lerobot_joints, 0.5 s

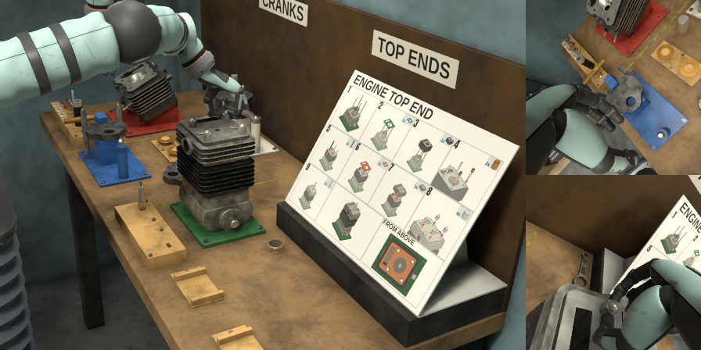R joints 110 29 -98 74 101 -92 127, 615 -37 994, 0 0 -100, 88 -47 0, 6, tips 14 25 90, 16 51 92, 5 36 54. L joints 119 73 -104 112 -107 104 -67, 455 230 1047, -1 -42 -91, 0 -91 42, 32, tips 13 -16 105, 20 -61 105, 5 -62 105. Torso joints 238. Base. Camera 96 -1165 1477, 42 79 -44, 89 -46 2
{"right_j1.pos": 110.0, "right_j2.pos": 29.0, "right_j3.pos": -97.6, "right_j4.pos": 73.7, "right_j5.pos": 100.7, "right_j6.pos": -91.8, "right_j7.pos": 127.1, "right_grip.pos": 7, "right_thumb_x.pos": 14.5, "right_thumb_y.pos": 25.3, "right_thumb_z.pos": 90.2, "right_index_x.pos": 16.0, "right_index_y.pos": 51.2, "right_index_z.pos": 91.7, "right_middle_x.pos": 5.3, "right_middle_y.pos": 36.2, "right_middle_z.pos": 54.1, "left_j1.pos": 119.4, "left_j2.pos": 73.3, "left_j3.pos": -103.7, "left_j4.pos": 111.7, "left_j5.pos": -106.5, "left_j6.pos": 104.1, "left_j7.pos": -66.9, "left_grip.pos": 40, "left_thumb_x.pos": 12.8, "left_thumb_y.pos": -16.4, "left_thumb_z.pos": 104.9, "left_index_x.pos": 20.3, "left_index_y.pos": -61.2, "left_index_z.pos": 105.4, "left_middle_x.pos": 5.1, "left_middle_y.pos": -61.8, "left_middle_z.pos": 105.3, "t1.pos": 238.4, "forward.pos": 0.0, "left.pos": 0.0, "turn_left.pos": 0.0}

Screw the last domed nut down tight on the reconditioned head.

{"right_j1.pos": 96.3, "right_j2.pos": 42.9, "right_j3.pos": -81.0, "right_j4.pos": 79.5, "right_j5.pos": 97.0, "right_j6.pos": -58.3, "right_j7.pos": 42.4, "right_grip.pos": 13, "right_thumb_x.pos": 13.5, "right_thumb_y.pos": 22.3, "right_thumb_z.pos": 90.2, "right_index_x.pos": 15.0, "right_index_y.pos": 55.6, "right_index_z.pos": 91.7, "right_middle_x.pos": 5.3, "right_middle_y.pos": 36.1, "right_middle_z.pos": 59.1, "left_j1.pos": 119.5, "left_j2.pos": 73.5, "left_j3.pos": -103.8, "left_j4.pos": 111.7, "left_j5.pos": -106.6, "left_j6.pos": 104.2, "left_j7.pos": -67.1, "left_grip.pos": 40, "left_thumb_x.pos": 12.4, "left_thumb_y.pos": -16.1, "left_thumb_z.pos": 104.9, "left_index_x.pos": 20.5, "left_index_y.pos": -61.4, "left_index_z.pos": 105.8, "left_middle_x.pos": 5.0, "left_middle_y.pos": -62.1, "left_middle_z.pos": 105.2, "t1.pos": 237.9, "forward.pos": 0.0, "left.pos": 0.0, "turn_left.pos": 0.0}
